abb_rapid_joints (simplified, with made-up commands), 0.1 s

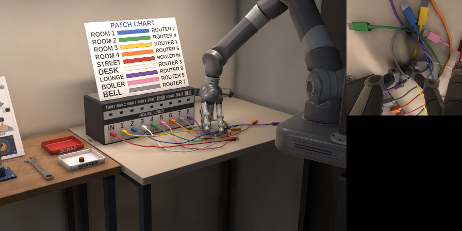R joints 45 39 40 110 -38 46 -143, 578 -77 26, 6 13 -99, -77 64 4, 0, tips 0 -12 176, 30 123 158, 0 9 179, -30 124 157. Torso joints 773. Base. Camera -402 1374 604, 59 -75 -29, -78 -62 0
MoveAbsJ [44.7,39.4,40.3,109.6,-38.4,45.9,-143.1], v10, fine, tool0;
g_MoveTo 0.0;
Set_thumb [0.0,-12.0,176.1];
Set_index [30.3,123.1,158.5];
Set_middle [0.0,9.1,178.6];
Set_ring [-30.3,124.4,157.2];
Set_torso [772.8];
Set_base [0.0,0.0,0.0];

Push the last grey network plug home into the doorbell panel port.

MoveAbsJ [45.6,38.3,41.3,109.5,-37.9,47.4,-144.2], v50, fine, tool0;
Set_thumb [0.0,-6.5,173.6];
Set_index [30.3,118.6,162.0];
Set_middle [0.0,-0.1,174.5];
Set_ring [-30.3,117.8,162.7];
Set_base [-0.2,0.0,0.0];
